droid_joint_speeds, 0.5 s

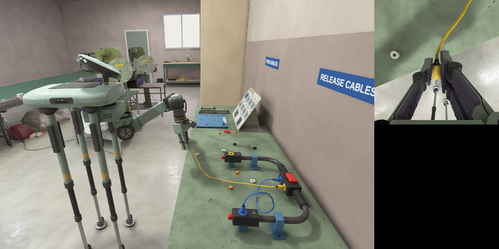R joints -22 115 71 103 72 99 -54, 625 -265 124, 19 -3 -98, -53 -84 -8, 12. Torso joints 543. Base. Camera 605 -1258 633, 2 93 -36, 100 -3 -2

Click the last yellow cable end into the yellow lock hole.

[0.10, 0.10, -0.06, 0.01, 1.03, 0.12, -0.56, 1.00, -0.001, 0.000, 0.000, 0.000]
